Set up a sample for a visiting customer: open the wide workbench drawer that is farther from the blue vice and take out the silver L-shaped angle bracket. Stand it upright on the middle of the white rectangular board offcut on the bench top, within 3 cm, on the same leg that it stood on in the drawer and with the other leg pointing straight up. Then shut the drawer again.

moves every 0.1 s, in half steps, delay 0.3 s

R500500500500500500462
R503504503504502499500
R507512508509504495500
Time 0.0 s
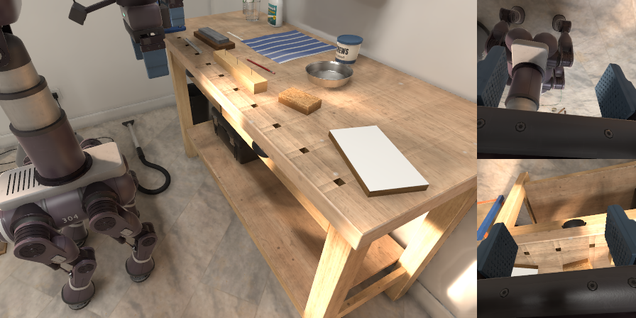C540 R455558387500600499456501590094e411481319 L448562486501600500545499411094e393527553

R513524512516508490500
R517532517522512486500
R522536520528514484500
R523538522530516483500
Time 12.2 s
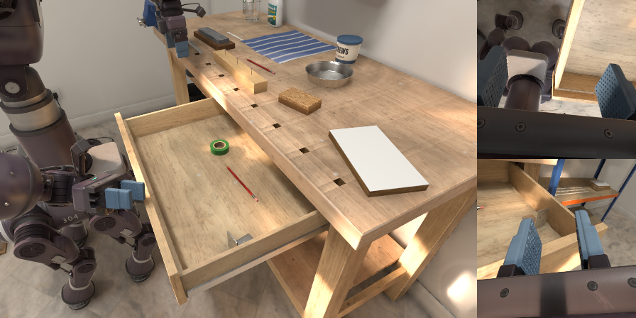C540 R446609348598497479480456412038e366547311 L448585486501600500545500410094e404536561

R537502497528514520500
R539504497528516518500
R539508497528518518500
R539510497528520518500
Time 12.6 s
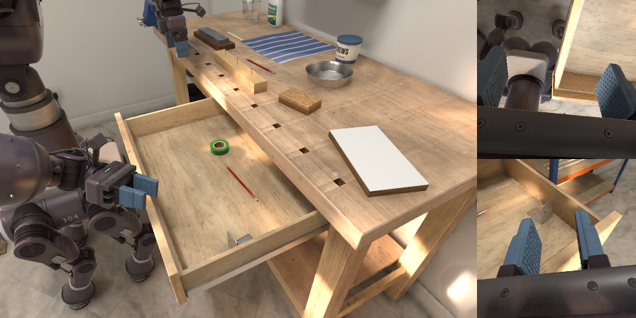C540 R454608347594516471476474406038e369543310 L448585486501600500545499410094e404536561

R542514498525524517500
R542518500522526515500
R542522500522526515500
R542524498521526516500
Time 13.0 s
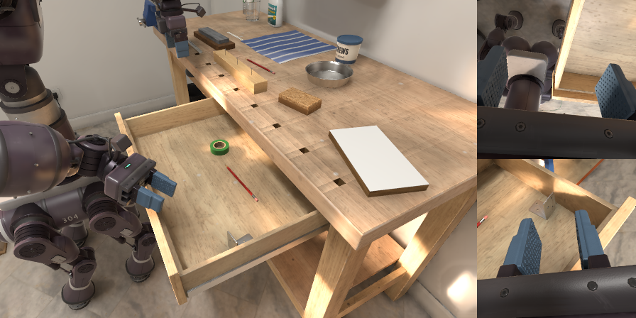C540 R462610346586535463465490407038e375543310 L448585486501600500545499410094e404536561

R542528500521528516500
R543530502518530515500
R543534502515532514500
R545534501514532514500
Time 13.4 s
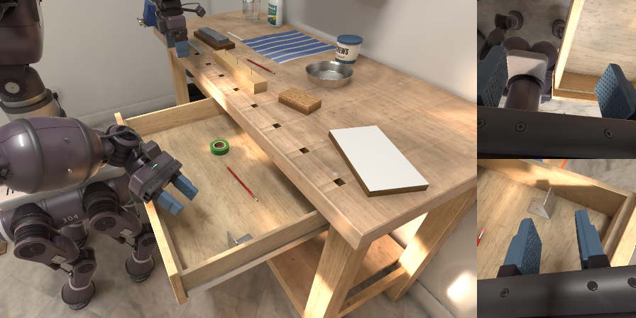C540 R472614346573550454447499415038e383550312 L448585486501600500545499410094e404536561

R543536502514532514500
R541536502511532513500
R533532503508526510500
R525522504505518507500
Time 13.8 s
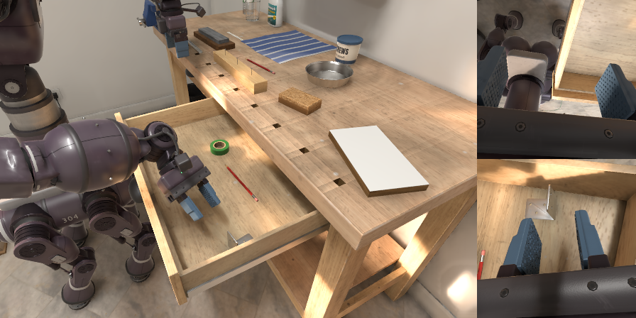C540 R481622346555563445428502430038e393561318 L448585486501600500545499410094e404536561

R511512502503510503500
hold
R500500500
hold
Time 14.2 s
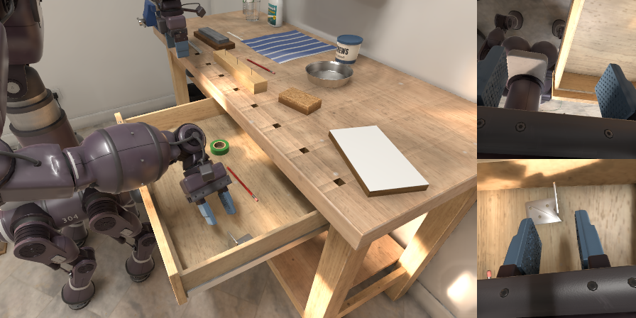C540 R488628347540569440417500444038e401570325 L448585486501600500545499410094e404536561

R501502497
R507518489
R512534481
R515542478
R515540478
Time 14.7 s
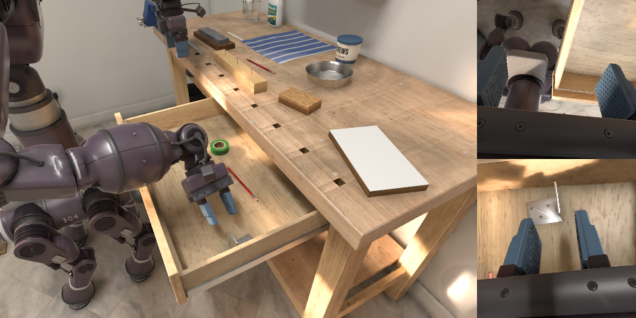C540 R488628346540569440417500445038e402571326 L448585486501600500545499410094e404536561

R512534481
R511530483
R510526486
R508522487
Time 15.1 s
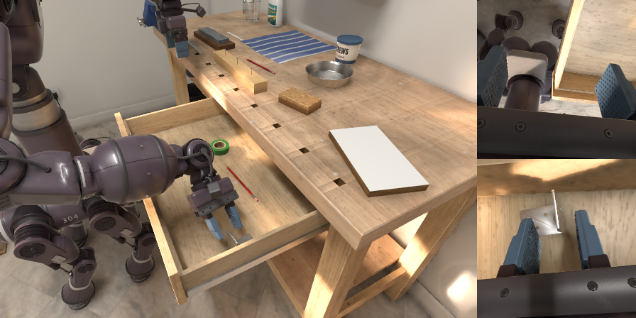C540 R491636342540569440417500445038e403574328 L448585486501600500545499410094e404536561

R506514492
hold
hold
R500500500500500500462
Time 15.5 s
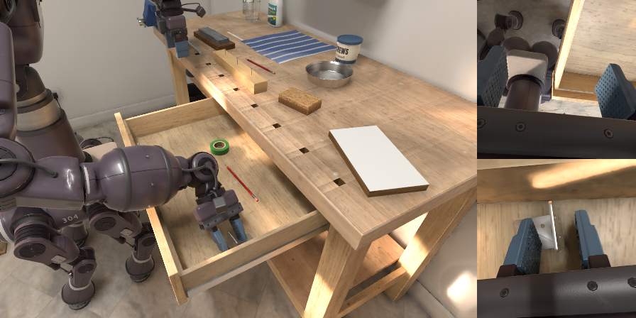C540 R493642338540569440417500444038e404576330 L448585486501600500545499410094e404536561

R500500500
hold
hold
hold
hold
